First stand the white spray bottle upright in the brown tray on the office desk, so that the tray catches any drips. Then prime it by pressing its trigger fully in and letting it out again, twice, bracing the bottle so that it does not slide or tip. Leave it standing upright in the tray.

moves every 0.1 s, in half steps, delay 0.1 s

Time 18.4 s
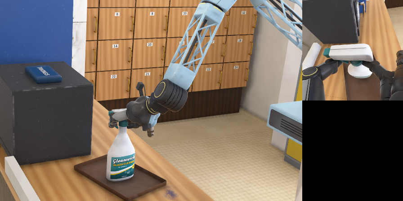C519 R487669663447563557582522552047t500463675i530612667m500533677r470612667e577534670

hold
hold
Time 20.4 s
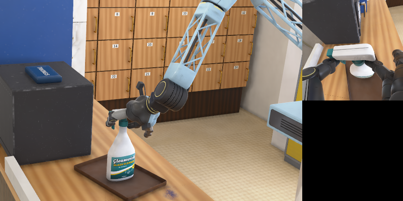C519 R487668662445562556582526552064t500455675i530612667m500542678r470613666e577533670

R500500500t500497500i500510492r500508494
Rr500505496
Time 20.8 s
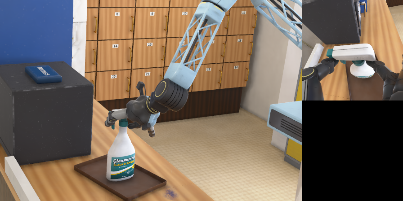C519 R487668662445562556582526552072t500451675i530623658m500547678r470624658e577533670

Rm500496500
Rt500508500i500496504m500487499r500498502
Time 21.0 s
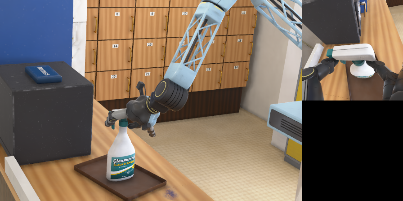C519 R487668662445562556582526552071t500452675i530625657m500546678r470624658e577533670

Rt500502500i500499500m500498500r500502498
Rt500507500i500499501m500492499r500501499
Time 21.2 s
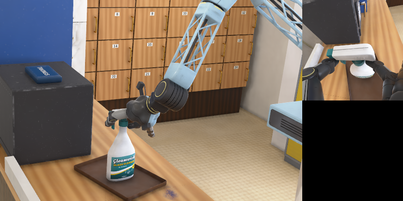C519 R487668662445562556582526552062t500455675i530623658m500540678r470622659e577533670

Rt500507499i500494505m500490498r500496503
R502500501501500498500t500510499i500492506m500486498r500493506
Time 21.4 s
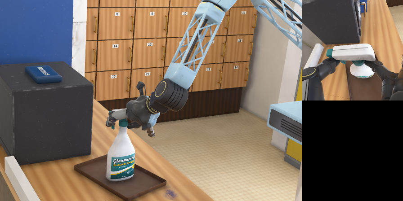C519 R487668662445562556582526552060t500456676i530623658m500540678r470622660e577533670

Rt500515497i500492506m500477494r500493505
R505500503501500498500t500519496i500492506m500472492r500495504
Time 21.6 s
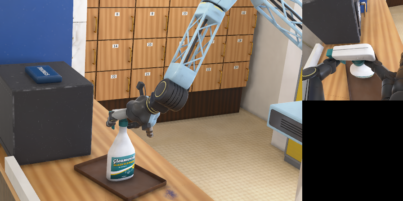C519 R487668662445562556582525552058t500457676i530616664m500538678r470615665e577533670

R505500503503500497500t500519496i500492505m500472492r500495503
R502498501503500497500t500522495i500492505m500469491r500493505
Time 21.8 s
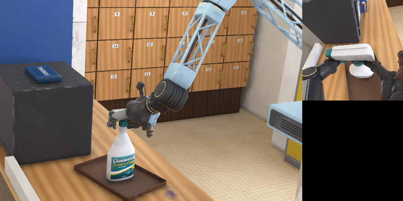C519 R487669662446563556582524552053t500460675i530614665m500536677r470613666e577533670

R502498499501500498500t500519496i500492505m500473492r500496503
Rt500515497i500492505m500478494
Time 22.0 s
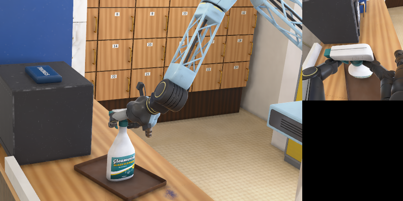C519 R487669662447563557582523552047t500463675i530607670m500534677r470606671e577533670

R502496501t500510498i500492505m500484496r500502499
Ri500494503m500482495r500501499
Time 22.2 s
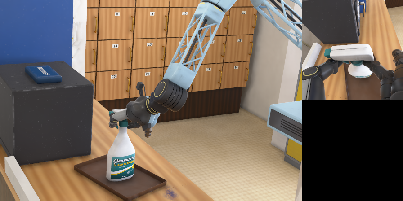C519 R487669662447563557582523552048t500463675i530603673m500534677r470608670e577533670

Rt500518496m500471491r500501499
Rt500520495i500498501m500468489r500500499
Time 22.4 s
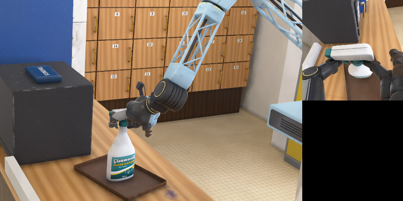C519 R487669662447563557582523552049t500462675i530599675m500535678r470607671e577533670

Rt500521495i500497501m500467489r500497502
Rr500494503
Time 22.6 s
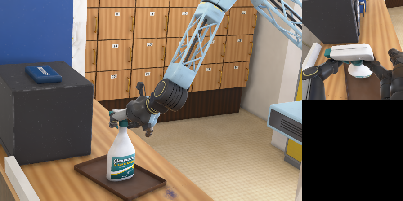C519 R487669662447563557582523552047t500464675i530598675m500534678r470607670e577533670

Rr500493504
Ri500499500r500496502
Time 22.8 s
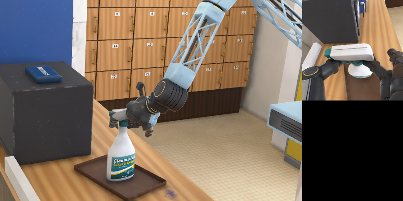C519 R487669662447563557582523552047t500464675i530595676m500534678r470604672e577533670

Rt500515496m500475492r500498501
Rt500505499m500491498r500501499
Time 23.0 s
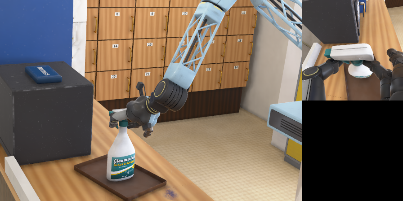C519 R487669662447563557582523552047t500464675i530595676m500534678r470601674e577533670

Rt500499500i500501500m500500501r500502499
R499498498498500501500m500501500
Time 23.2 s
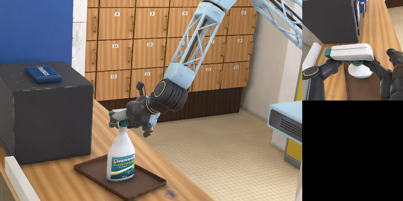C519 R487669662447563557582523552051t500462675i530594676m500536678r470601673e577533670

R499500498499500502500t500501499
R498500501499500502500m500497499
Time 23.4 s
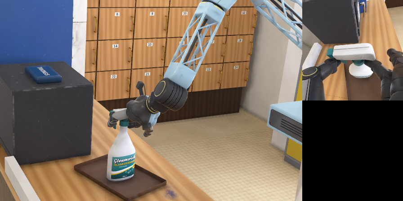C519 R487668662446563556582524552059t500458676i530596676m500540679r470603673e577533670

R498500501499500502500t500500499i500501499m500500499r500501499
R500500500t500496500i500515492m500504499r500511493
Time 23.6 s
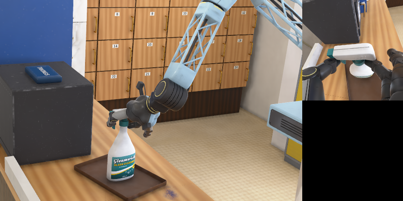C519 R487668662446562556582525552060t500458676i530596676m500541679r470603673e577533670

Rt500498500i500519489m500501499r500515490
Rt500494500i500519488m500504499r500515489
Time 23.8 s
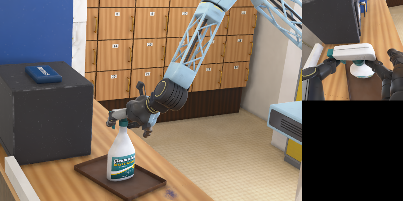C519 R487668662445562556582525552063t500456675i530604672m500542678r470609669e577533670

R500498500t500493500i500515489m500506500r500511491
Ri500511492r500507494
